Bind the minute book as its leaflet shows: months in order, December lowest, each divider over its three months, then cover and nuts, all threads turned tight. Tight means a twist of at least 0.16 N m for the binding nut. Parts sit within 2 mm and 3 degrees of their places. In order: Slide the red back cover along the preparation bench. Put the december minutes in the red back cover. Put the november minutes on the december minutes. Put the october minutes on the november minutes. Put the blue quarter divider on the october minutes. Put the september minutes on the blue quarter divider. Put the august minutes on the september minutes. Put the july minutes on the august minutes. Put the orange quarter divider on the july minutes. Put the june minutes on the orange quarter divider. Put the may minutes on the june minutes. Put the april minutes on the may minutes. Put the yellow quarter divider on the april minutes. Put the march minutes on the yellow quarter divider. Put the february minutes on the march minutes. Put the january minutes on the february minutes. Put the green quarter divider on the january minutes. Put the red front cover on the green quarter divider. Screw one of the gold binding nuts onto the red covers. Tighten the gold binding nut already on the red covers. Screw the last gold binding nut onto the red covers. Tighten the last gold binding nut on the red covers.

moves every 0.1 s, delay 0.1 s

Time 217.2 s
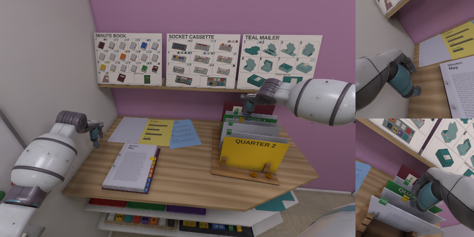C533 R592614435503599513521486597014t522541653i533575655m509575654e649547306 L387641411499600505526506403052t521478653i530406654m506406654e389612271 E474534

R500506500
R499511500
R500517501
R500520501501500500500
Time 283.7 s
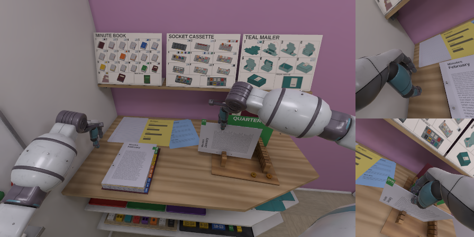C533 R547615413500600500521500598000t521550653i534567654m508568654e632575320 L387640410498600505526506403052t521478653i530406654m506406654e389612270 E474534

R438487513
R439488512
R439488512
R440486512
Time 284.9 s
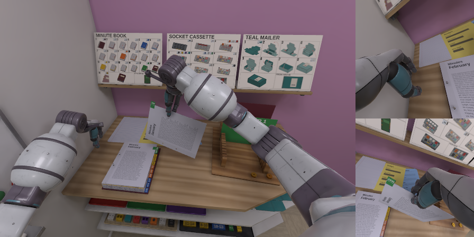C533 R484599415475596486540524588000t521550653i534567654m508568654e579589348 L387640410499600505526506403052t521478653i530406654m506406654e389612271 E474534

R493510497487516516500e512492500
R493510497487516516500e514495498
R493507497487516517500e511503495
R493510496487516517500e506515491
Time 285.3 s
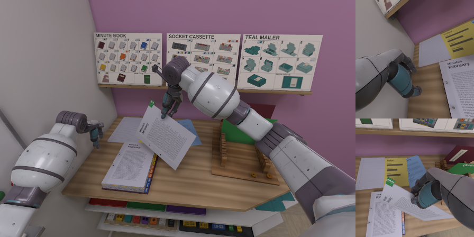C533 R479602413449583478551549571000t521550653i534567654m508568654e583588347 L387640410499600506526506403052t521478653i530406654m506406654e389612270 E474534

R493515495487516517500e504523488
R492519496487516517500
R492527495487516517500
R491533495487516517500
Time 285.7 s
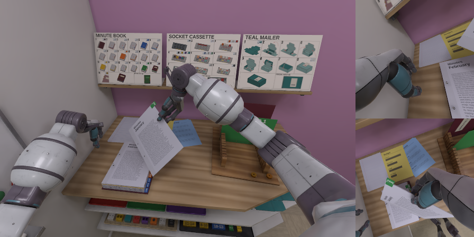C533 R475608411426564479550573547000t521550653i534567654m508568654e584599341 L387640410499600506526506403052t521478653i530406654m506406654e389612270 E474534

R492537495487516516500
R491539494488516516500e500540471
R491540493488516517500e498543468
R490540493487516517500
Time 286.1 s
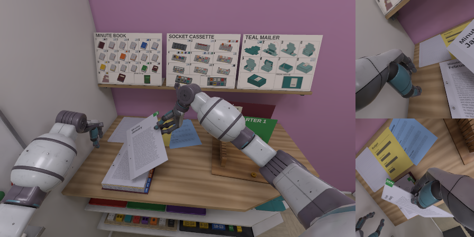C533 R470623409410541489539590521000t521550653i534566654m508568654e585615330 L387640410499600506526506403052t521478653i530406654m506406654e389612270 E474534

R490539494488515516500
R490536494489515516500
R492532494490513513500
R494526495492510510500
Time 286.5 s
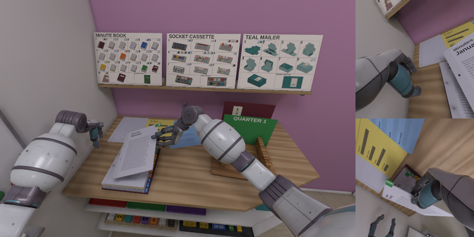C533 R465640407402517506517598496000t521550653i534566654m508568654e583629317 L387640410499600506526506403052t521478653i530406654m506406654e389612270 E474534

R497513498496506506500
R499505499
hold
hold
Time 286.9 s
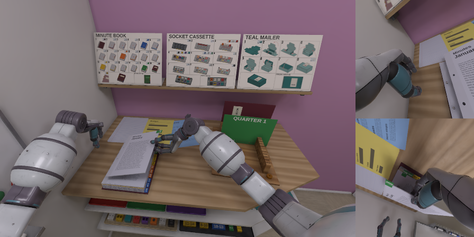C533 R464643407401513511512599492000t521549653i534566654m508568654e582632313 L387640410499600506526506403052t521478653i530406654m506406654e389612270 E474534

hold
R500500500500500501500
R498502500
R494507499499499502500
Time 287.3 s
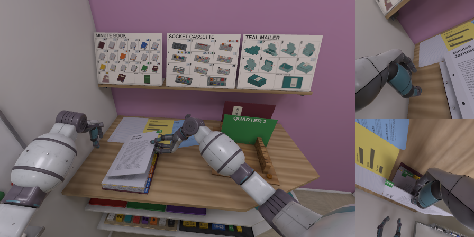C533 R464643407401512511511599492000t521549653i534566654m508568654e582632313 L387640410499600506526506403052t521478653i530406654m506406654e389612270 E474534

R490511499499499503500
R487513499499499503500
R488513499500499503500
R489512499500500503500
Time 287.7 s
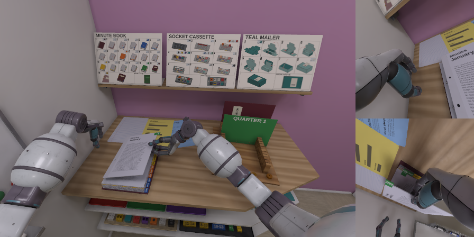C533 R459648406401509509508599491000t521549653i534566654m508568654e578635312 L387640410499600505526506403052t521478653i530406654m506406654e389612270 E474534

R492509499
R496504499499500501500
hold
hold
